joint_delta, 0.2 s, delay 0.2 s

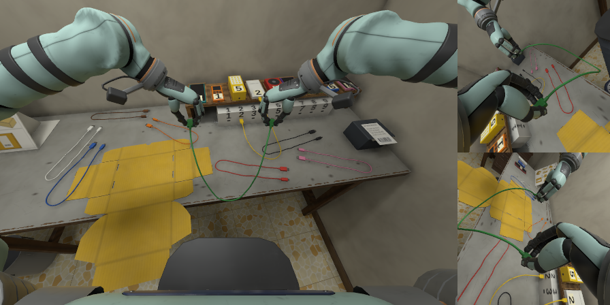R joints 98 75 -75 118 129 -61 7, 422 -111 265, 0 0 -100, 32 95 0, 8, tips 13 27 105, 21 48 105, 5 48 105. L joints 83 66 -55 113 133 -78 2, 423 100 263, 1 0 -100, -10 99 0, 11, tips 13 -25 105, 21 -49 105, 6 -48 105. Torso joints 269. Base. Head 0 48. Camera 122 1 537, 59 0 -81, 0 -100 0

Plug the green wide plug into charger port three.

R500500501501497503500492t502518493i498491496m500493497 L501499500497509495497489t503476491i498510496m498512494 B500500500
